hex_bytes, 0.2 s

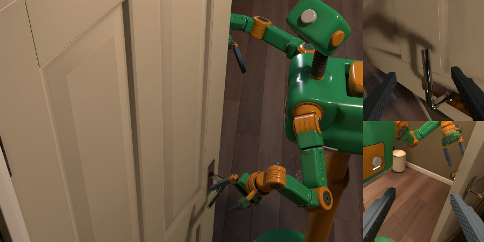R 178 1170 1470, 28 36 -89, -95 -5 -32, 80. L 137 1315 1041, -57 77 30, -67 -64 37, 80. Camera 2364, 1 69 72, 100 -1 0

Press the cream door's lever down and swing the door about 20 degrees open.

8067FC80980080080000080F7825E8800800800017
